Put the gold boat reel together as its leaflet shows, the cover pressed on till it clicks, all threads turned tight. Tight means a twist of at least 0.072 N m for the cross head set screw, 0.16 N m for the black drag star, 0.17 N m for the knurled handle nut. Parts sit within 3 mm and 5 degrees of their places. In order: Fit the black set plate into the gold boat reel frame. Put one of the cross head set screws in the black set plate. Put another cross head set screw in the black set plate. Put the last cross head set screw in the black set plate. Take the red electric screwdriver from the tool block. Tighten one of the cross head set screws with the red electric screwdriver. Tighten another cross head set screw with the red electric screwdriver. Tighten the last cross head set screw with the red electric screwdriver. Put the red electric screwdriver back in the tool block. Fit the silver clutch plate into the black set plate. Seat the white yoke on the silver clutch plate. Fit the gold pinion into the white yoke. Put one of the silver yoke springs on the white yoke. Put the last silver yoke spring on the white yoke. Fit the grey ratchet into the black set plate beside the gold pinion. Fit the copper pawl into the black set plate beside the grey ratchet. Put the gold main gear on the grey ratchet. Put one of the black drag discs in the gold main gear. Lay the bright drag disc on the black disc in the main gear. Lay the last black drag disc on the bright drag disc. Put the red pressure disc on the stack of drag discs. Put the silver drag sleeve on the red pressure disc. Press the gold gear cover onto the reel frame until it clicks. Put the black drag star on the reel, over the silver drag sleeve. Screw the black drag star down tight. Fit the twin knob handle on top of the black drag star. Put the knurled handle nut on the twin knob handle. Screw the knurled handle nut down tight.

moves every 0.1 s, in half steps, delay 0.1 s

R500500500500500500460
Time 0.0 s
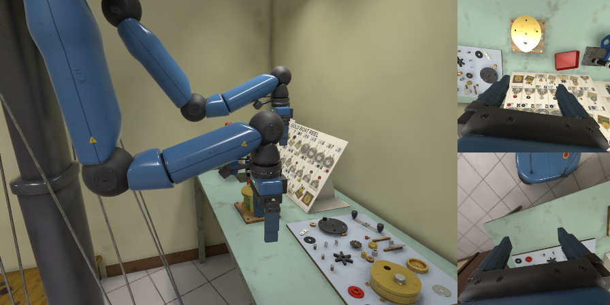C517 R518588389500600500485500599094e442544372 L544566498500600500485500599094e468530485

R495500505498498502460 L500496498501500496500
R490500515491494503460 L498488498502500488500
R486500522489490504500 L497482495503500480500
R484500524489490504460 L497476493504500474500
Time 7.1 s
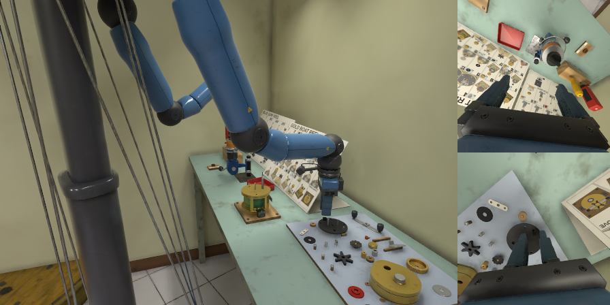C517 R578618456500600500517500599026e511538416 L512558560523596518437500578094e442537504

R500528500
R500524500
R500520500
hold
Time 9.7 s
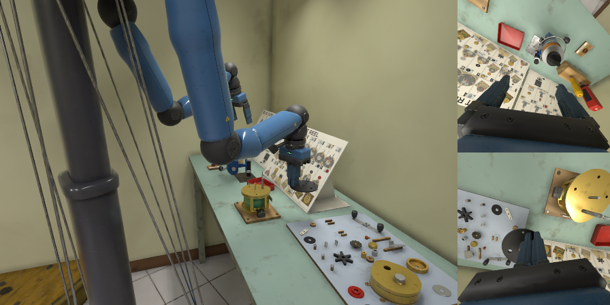C517 R547592465500600500428500569005e492543408 L512558560523596518437500578094e442537504

R429468523500432500500
R429478523500432502500
R429486523500434502500
R432492522500436500500
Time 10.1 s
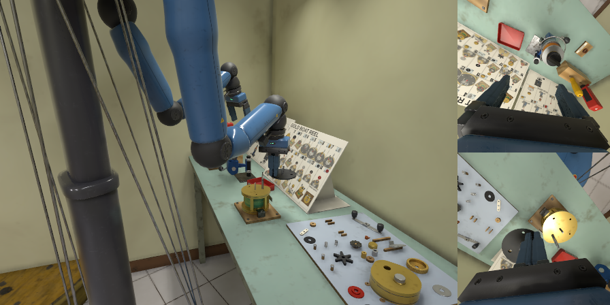C517 R532587470500600500403500524005e487544406 L512558560523596518437500578094e442537504

R438496519500442500500
R447496517500450500500
R456498515500458502500
R465502511500466502500
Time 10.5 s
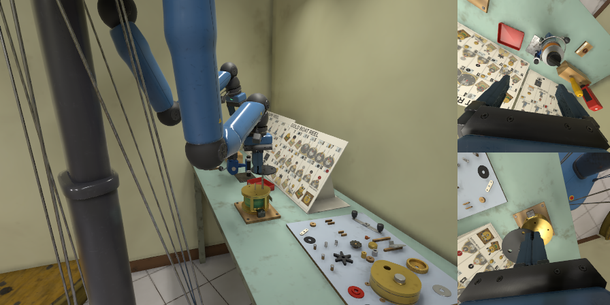C517 R520586474501600500401501488005e485544404 L512558560523596518437500578094e442537504

R476510507500478500500
R485516505502488500500
hold
R498502500500498500500
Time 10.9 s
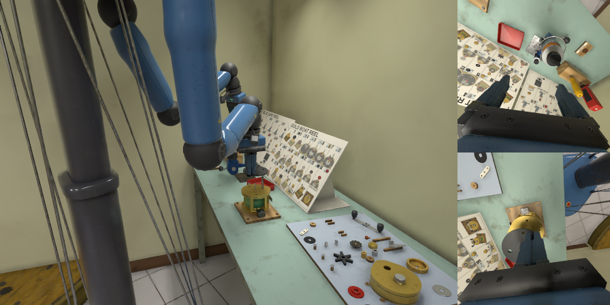C517 R516589476500600500404500473005e484544403 L512558560523596518437500578094e442537504

hold
R500500500
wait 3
R500502498
R500504498
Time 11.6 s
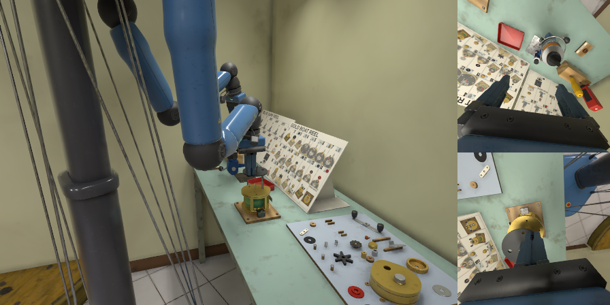C517 R516589476500600500404500472005e484544403 L512558560523596518437500578094e442537504

R500508500
R500510500
R500510500
R500508500
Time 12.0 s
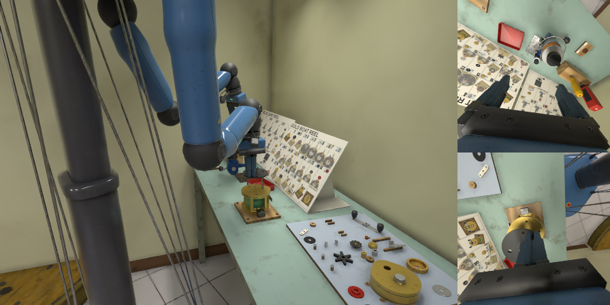C517 R516591475500600500404500472005e484544403 L512558560523596518437500578094e442537504

R500508500
R500510500
R500510500
R500510500
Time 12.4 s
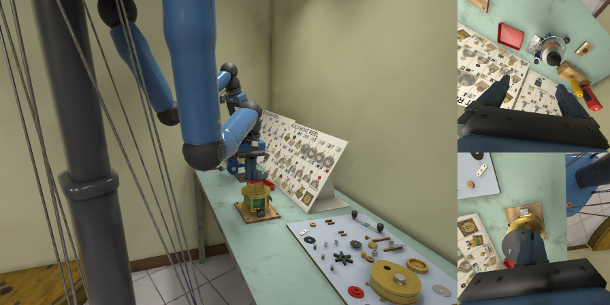C517 R516593476500600500404500472005e484544403 L512558560523596518437500578094e442537504

R500510500
R500498500
hold
hold
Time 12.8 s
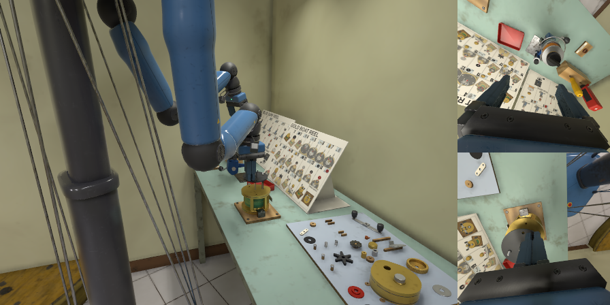C517 R516594475500600500404500472005e484544402 L512558560523596518437500578094e442537504

hold
hold
hold
hold
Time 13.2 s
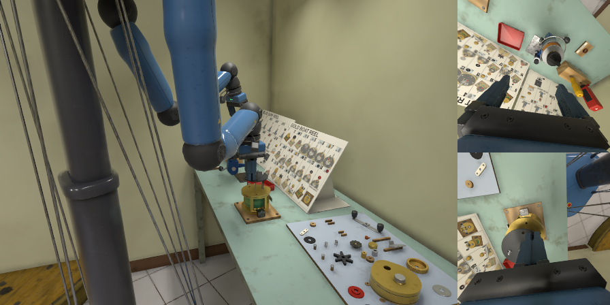C517 R516594476500600500404500472005e484544403 L512558560523596518437500578094e442537504

R500502500
hold
hold
R498502500
hold
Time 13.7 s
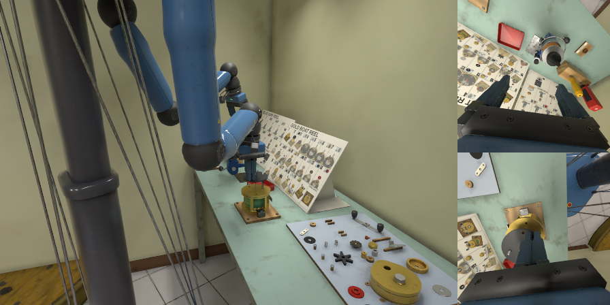C517 R516594476500600500404500472005e484544403 L512558560523596518437500578094e442537504

hold
R500500498
hold
hold
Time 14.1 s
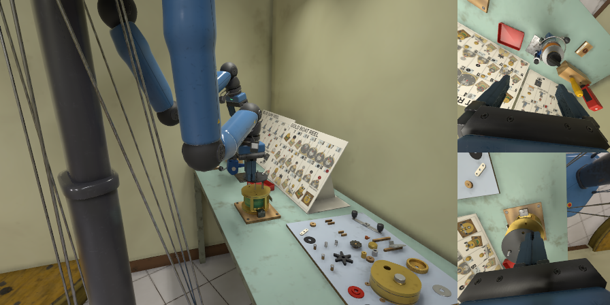C517 R516594475500600500404500472005e484544402 L512558560523596518437500578094e442537504

R502498500
hold
R502500502
R501500504
hold
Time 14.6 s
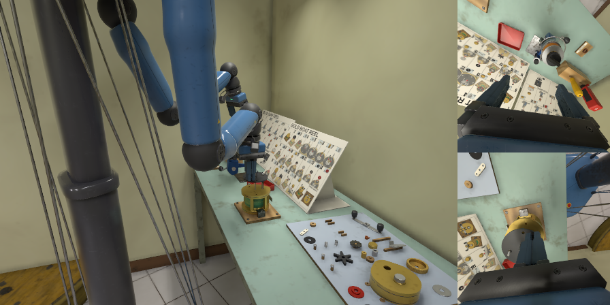C517 R516594475500600500404500472005e484544403 L512558560523596518437500578094e442537504

R500498502
R498498502
R498500500
R498500498
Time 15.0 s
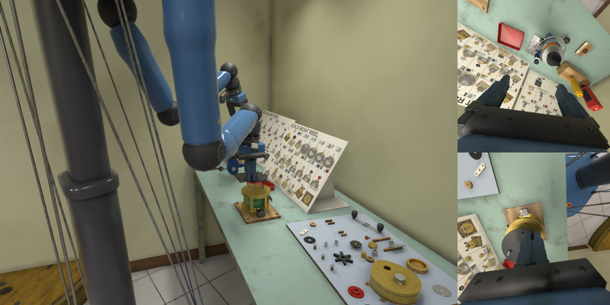C517 R516594475500600500404500473005e484544403 L512558560523596518437500578094e442537504

R500500498
R502500498
R502502500
R500506502
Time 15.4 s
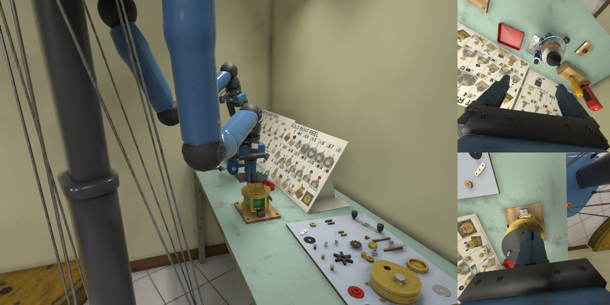C517 R516594475500600500404500472005e484544402 L512558560523596518437500578094e442537505

R500510502
R500510500
R500510500
R500510500
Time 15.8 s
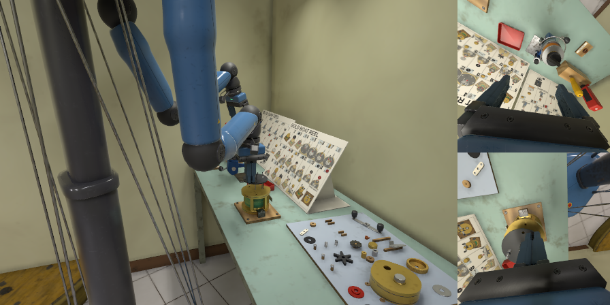C517 R516596475500600500404500472005e484544402 L512558560523596518437500578094e442537504

R500510500
R500510500
R500510500
R500510500
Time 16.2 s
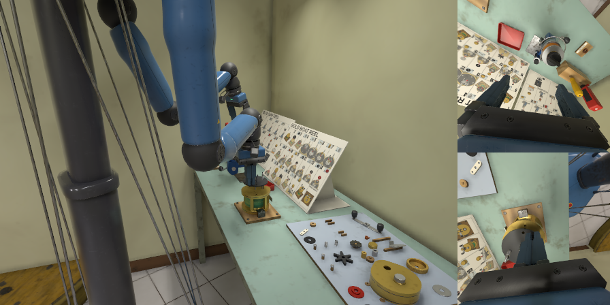C517 R516599475500600500404500472005e484544402 L512558560523596518437500578094e442537504

R500510500
R500510500
R500510500
R500510500
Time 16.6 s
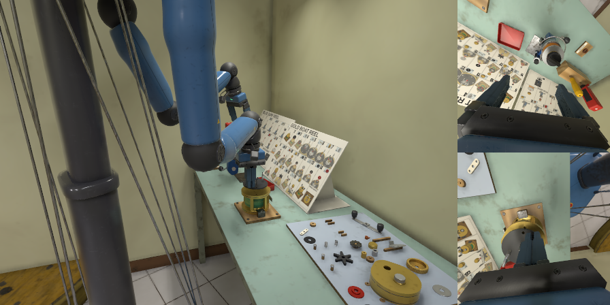C517 R516601475500600500404500472005e484544402 L512558560523596518437500578094e442537504

R500510500
R500510500
R500510500
R500508500
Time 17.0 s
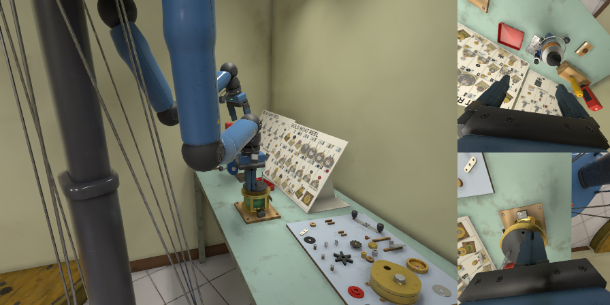C517 R516604475500600500404500472005e484544402 L512558560523596518437500578094e442537504

R500508500
R500510500
R500510500
R500510500
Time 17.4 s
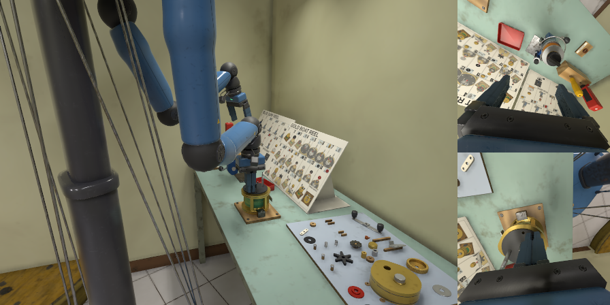C517 R516606475500600500404500472005e484544402 L512558560523596518437500578094e442537504

hold
R500500500
hold
hold
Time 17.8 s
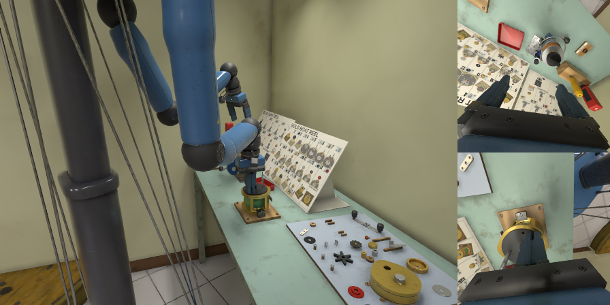C517 R516606475500600500404500472005e484544402 L512558560523596518437500578094e442537504

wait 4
R500502500
R500504500
R500506500
hold
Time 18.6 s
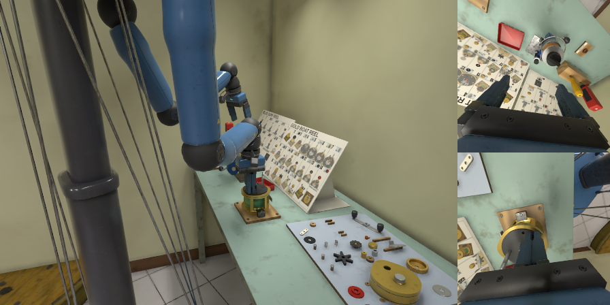C517 R516606475500600500404500472005e484544402 L512558560523596518437500578094e442537504

hold
R500504500
R500504502
R498502502
R498502500
hold
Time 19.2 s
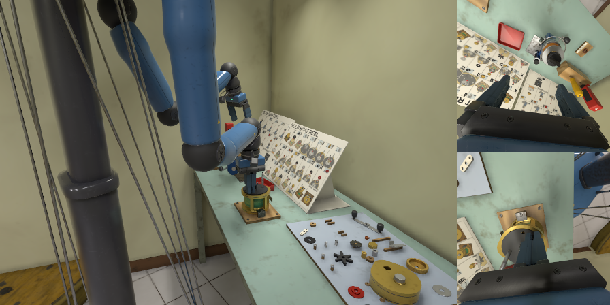C517 R516606475500600500404500473005e484544402 L512558560523596518437500578094e442537504

R498502498
hold
R500502498
R502502498
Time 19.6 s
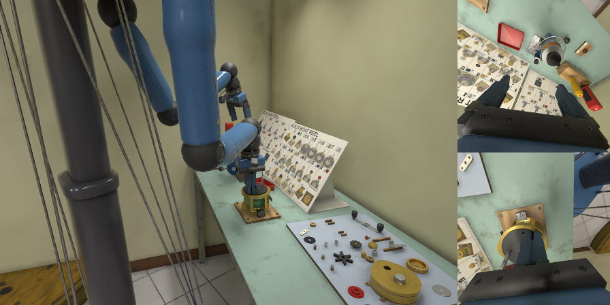C517 R516606475500600500404500472005e484544402 L512558560523596518437500578094e442537505

R504502501
R502502502
R501502504
R499502504
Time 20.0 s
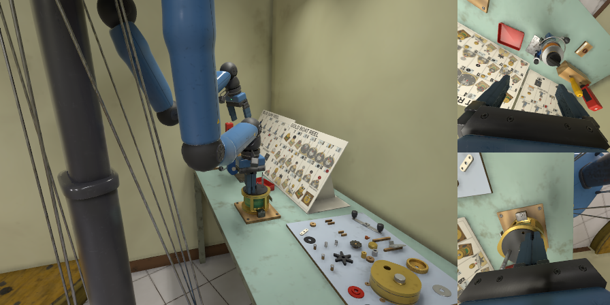C517 R516606475500600500404500472005e484544402 L512558560523596518437500578094e442537504

R498502502
hold
R496502499
R497502497
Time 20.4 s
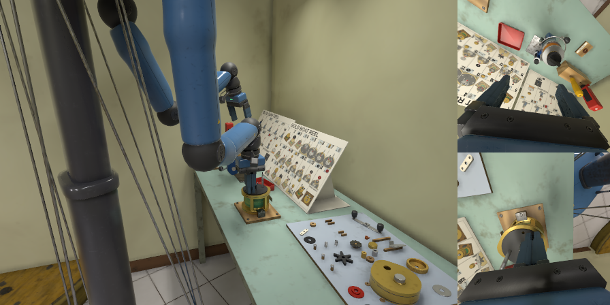C517 R516606475500600500404500473005e484544402 L512558560523596518437500578094e442537504

R501502496
R503502497
R504502499
R504502501
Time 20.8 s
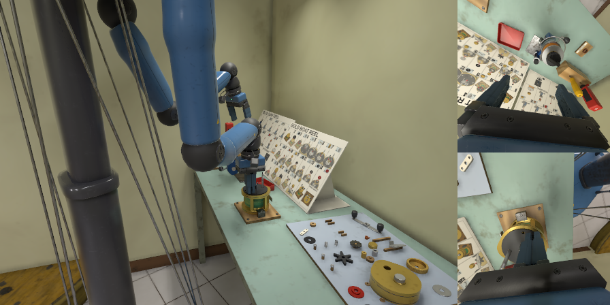C517 R516606475500600500404500472005e484544402 L511558560523596518437500578094e442537505

R503502503
R501502504
R499502506
R497502505
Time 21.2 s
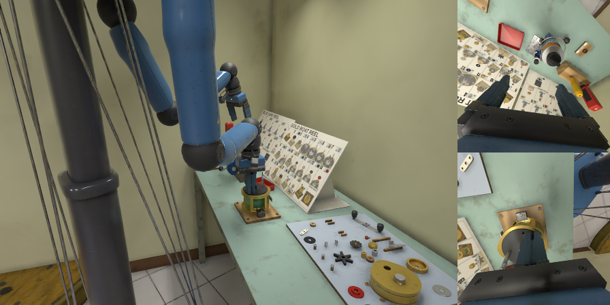C517 R516606475500600500404500472005e484544402 L512557560523596518437500578094e442537504

R496502501
R496502499
R498504500
R500506500
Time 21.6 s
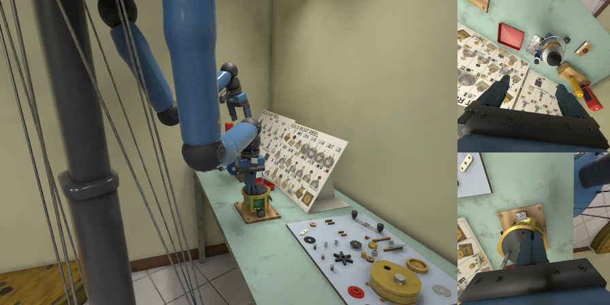C517 R516606475500600500404500473005e484544402 L512558560523596518437500578094e442537504

hold
hold
hold
R500494500
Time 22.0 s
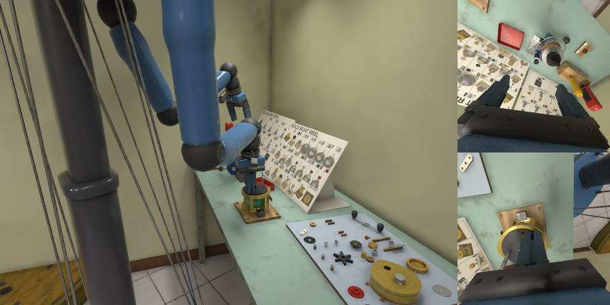C517 R516606475500600500404500473005e484544402 L512558560523596518437500578094e442537504

R500482500
R500472500
R500470500
R500470500
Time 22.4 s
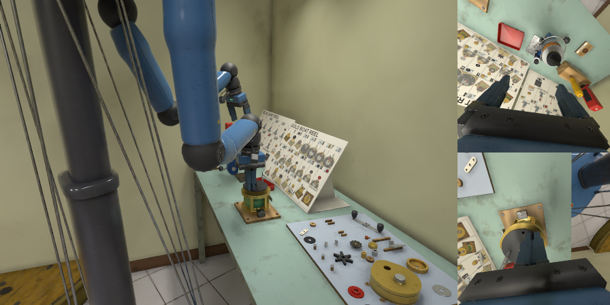C517 R516601475500600500404500472005e484544402 L512558560523596518437500578094e442537505

R500472500
R500472500
R500472500
R500472500
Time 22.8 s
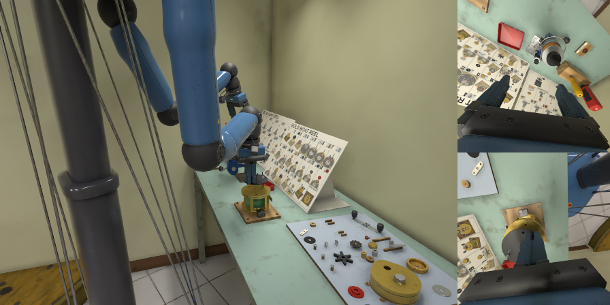C517 R516596475500600500404500472005e484544402 L512558560523596518437500578094e442537505

R500472500
R500474500
R500478500
R500486500
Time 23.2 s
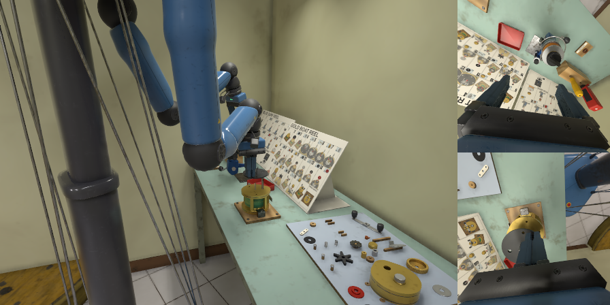C517 R516590475500600500404500472005e484544403 L512558560523596518437500578094e442537504

hold
hold
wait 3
R500504500500498500500
R500508502
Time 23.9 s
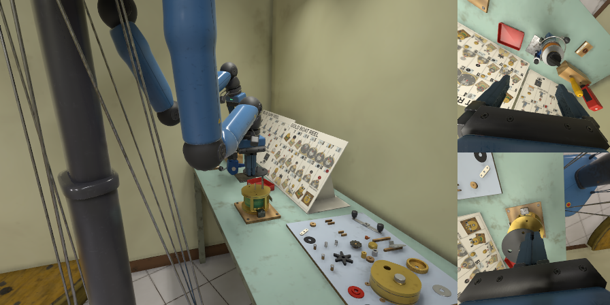C517 R516589475500600500404500472005e484544403 L512558560523596518437500578094e442537504

R500508502
R500508500
R498510498
R498510498
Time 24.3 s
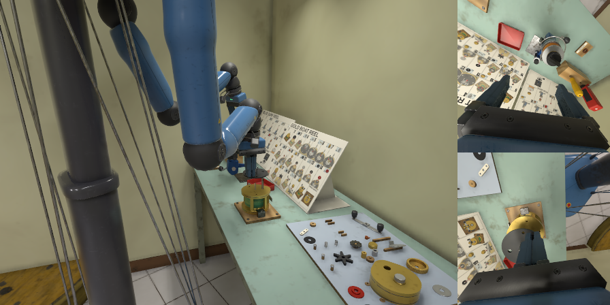C517 R516591476500600500404500472005e484544403 L512558560523596518437500578094e442537504

R500510500
R500510500
R500508500
R500510500
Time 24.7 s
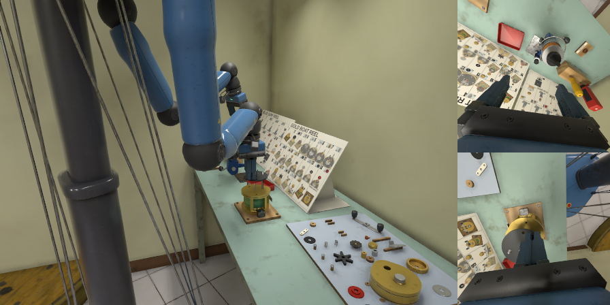C517 R516593475500600500404500472005e484544403 L512558560523596518437500578094e442537504

R500510500
R500498500
hold
hold
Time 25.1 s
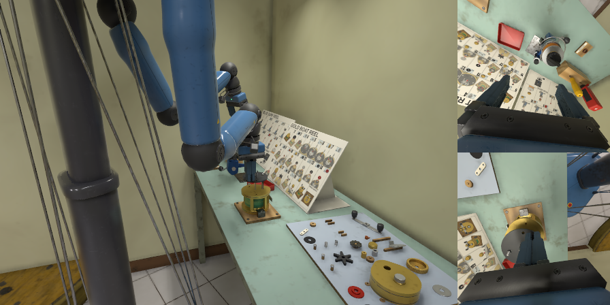C517 R515594475500600500404500472005e484544402 L512557560523596518437500578094e442537504

hold
hold
hold
hold
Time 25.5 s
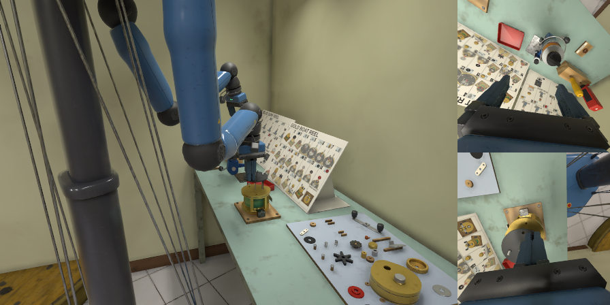C517 R516594475500600500404500472005e484544403 L512558560523596518437500578094e442537504

R500500502
R500502502
hold
hold
R498502500
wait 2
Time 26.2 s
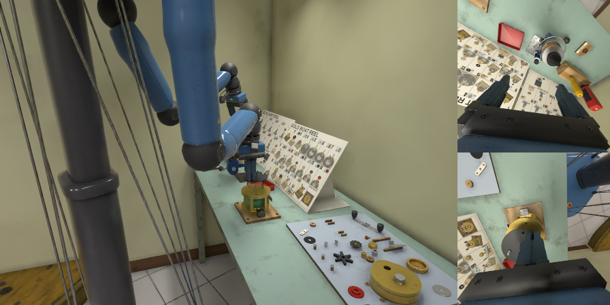C517 R516594475501600500404501472005e484544403 L512558560523596518437500578094e442537504

R500500500
hold
R502500500
R502500502
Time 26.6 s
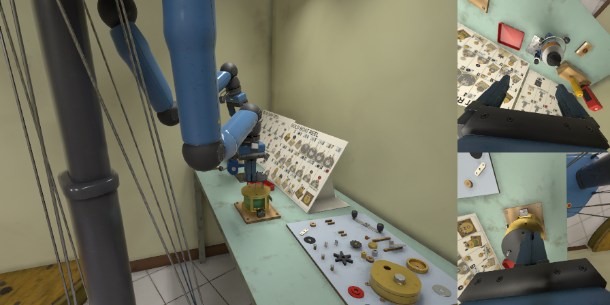C517 R516594475500600500404500472005e484544403 L512558560523596518437500578094e442537504

R502498502
R501498504
R499498504
hold
R498500502
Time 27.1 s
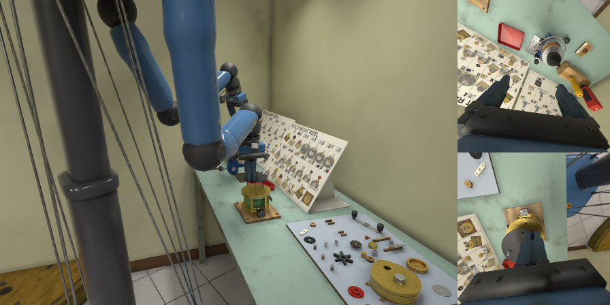C517 R516594475500600500404500472005e484544403 L512558560523596518437500578094e442537504

R498500500
hold
R500498498
R502500498
R500504500
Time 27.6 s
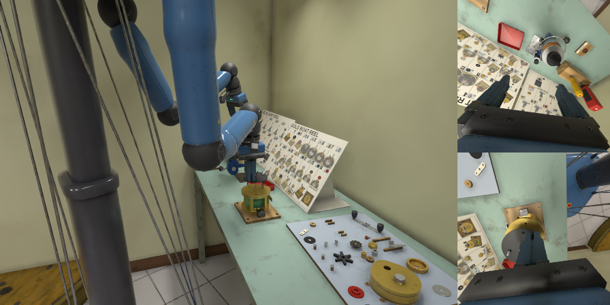C517 R516594475500600500404500472005e484544402 L512558560523596518437500578094e442537505

R500508502
R500510502
R500510502
R500510502
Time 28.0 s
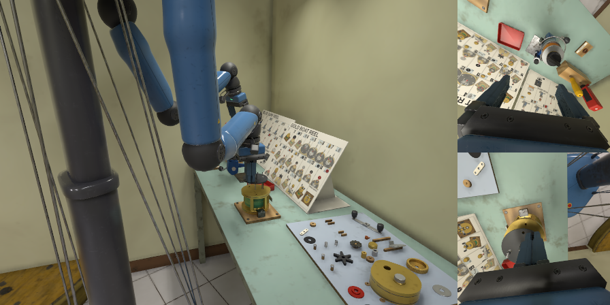C517 R516596475500600500404500472005e484544403 L512558560523596518437500578094e442537505

R500510500
R500510500
R500510500
R500510502
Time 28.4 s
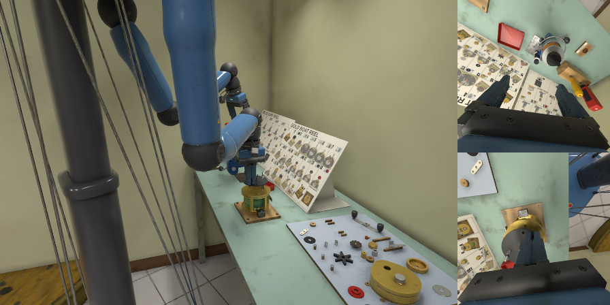C517 R516598475500600500404500472005e484544402 L512558560523596518437500578094e442537504

R500510502
R500510500
R500512500
R500512502
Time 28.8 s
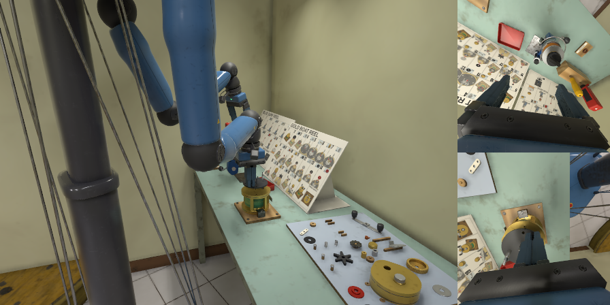C517 R516601475500600500404500472005e484544402 L512558560523596518437500578094e442537504

R500510502
R500508502
R500508502
R500510502
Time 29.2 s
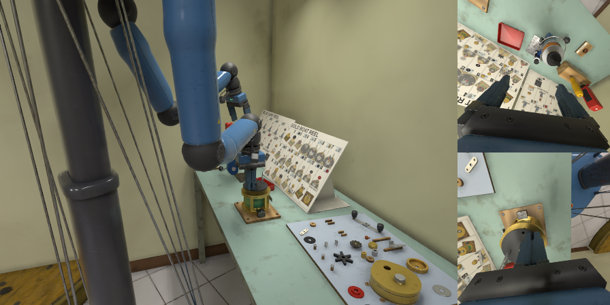C517 R516603475500600500404500472005e484544402 L512558560523596518437500578094e442537504

R500510502
R500510502
R500510502
R500510502
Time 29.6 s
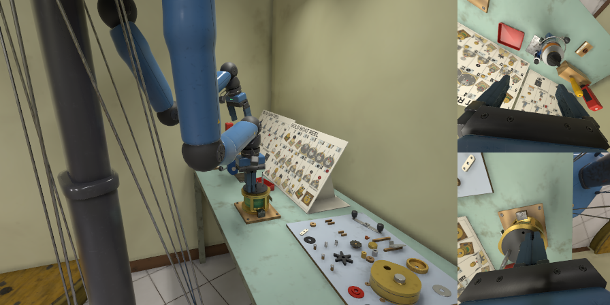C517 R516605475500600500404500472005e484544402 L512558560523596518437500578094e442537504

R500508502
R500500500
hold
hold
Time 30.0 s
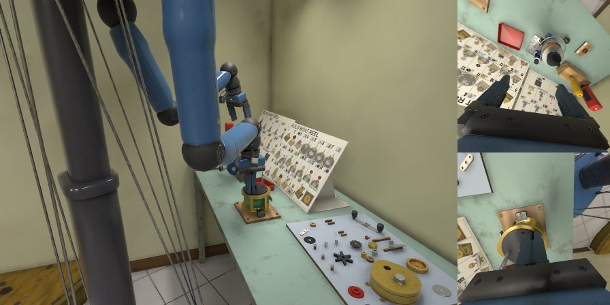C517 R516606475500600500404500472005e484544402 L512558560523596518437500578094e442537504

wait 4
R500502502
R500504500
R500506500
hold
hold
